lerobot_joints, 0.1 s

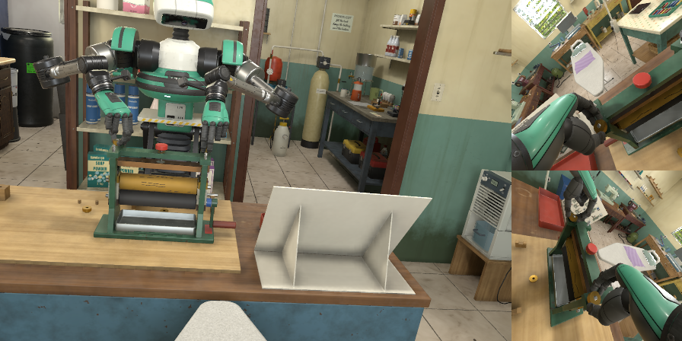R joints 69 44 -60 91 78 -68 -7, 545 -127 277, 1 -2 -100, 66 75 -1, 18, tips 16 28 124, 24 61 125, 6 62 125, -10 43 56, -22 42 51. L joints 66 39 -61 102 44 -84 54, 543 123 278, 1 -1 -100, -100 -1 -1, 18, tips 14 -30 123, 23 -64 125, 6 -62 124, -10 -43 56, -22 -42 51. Torso joints 426. Base. Camera 1789 88 630, -94 14 -31, 11 99 12
{"right_j1.pos": 68.6, "right_j2.pos": 43.7, "right_j3.pos": -60.4, "right_j4.pos": 91.4, "right_j5.pos": 77.8, "right_j6.pos": -67.8, "right_j7.pos": -7.2, "right_grip.pos": 19, "right_thumb_x.pos": 15.7, "right_thumb_y.pos": 28.0, "right_thumb_z.pos": 124.2, "right_index_x.pos": 24.0, "right_index_y.pos": 60.7, "right_index_z.pos": 125.0, "right_middle_x.pos": 5.9, "right_middle_y.pos": 61.9, "right_middle_z.pos": 124.6, "right_ring_x.pos": -10.2, "right_ring_y.pos": 42.9, "right_ring_z.pos": 55.8, "right_little_x.pos": -22.0, "right_little_y.pos": 42.0, "right_little_z.pos": 51.0, "left_j1.pos": 66.1, "left_j2.pos": 39.0, "left_j3.pos": -60.5, "left_j4.pos": 102.3, "left_j5.pos": 43.9, "left_j6.pos": -84.4, "left_j7.pos": 53.5, "left_grip.pos": 18, "left_thumb_x.pos": 14.1, "left_thumb_y.pos": -30.2, "left_thumb_z.pos": 123.5, "left_index_x.pos": 23.0, "left_index_y.pos": -63.8, "left_index_z.pos": 125.0, "left_middle_x.pos": 5.9, "left_middle_y.pos": -61.8, "left_middle_z.pos": 124.1, "left_ring_x.pos": -10.2, "left_ring_y.pos": -42.6, "left_ring_z.pos": 55.9, "left_little_x.pos": -21.9, "left_little_y.pos": -41.7, "left_little_z.pos": 51.1, "t1.pos": 425.9, "forward.pos": 0.0, "left.pos": 0.0, "turn_left.pos": 0.0}

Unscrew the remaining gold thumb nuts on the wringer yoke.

{"right_j1.pos": 69.7, "right_j2.pos": 38.1, "right_j3.pos": -58.3, "right_j4.pos": 77.7, "right_j5.pos": 92.9, "right_j6.pos": -75.5, "right_j7.pos": -40.4, "right_grip.pos": 3, "right_thumb_x.pos": 16.7, "right_thumb_y.pos": 54.1, "right_thumb_z.pos": 115.2, "right_index_x.pos": 22.0, "right_index_y.pos": 49.3, "right_index_z.pos": 120.8, "right_middle_x.pos": 5.9, "right_middle_y.pos": 49.9, "right_middle_z.pos": 119.7, "right_ring_x.pos": -10.2, "right_ring_y.pos": 42.9, "right_ring_z.pos": 55.7, "right_little_x.pos": -21.4, "right_little_y.pos": 41.2, "right_little_z.pos": 51.4, "left_j1.pos": 68.2, "left_j2.pos": 31.0, "left_j3.pos": -63.1, "left_j4.pos": 97.5, "left_j5.pos": 35.4, "left_j6.pos": -99.9, "left_j7.pos": 75.5, "left_grip.pos": 3, "left_thumb_x.pos": 20.0, "left_thumb_y.pos": -62.4, "left_thumb_z.pos": 109.4, "left_index_x.pos": 21.0, "left_index_y.pos": -46.6, "left_index_z.pos": 118.8, "left_middle_x.pos": 5.5, "left_middle_y.pos": -47.5, "left_middle_z.pos": 117.6, "left_ring_x.pos": -10.3, "left_ring_y.pos": -42.7, "left_ring_z.pos": 55.8, "left_little_x.pos": -21.2, "left_little_y.pos": -40.9, "left_little_z.pos": 51.7, "t1.pos": 427.2, "forward.pos": 0.0, "left.pos": 0.0, "turn_left.pos": 0.0}
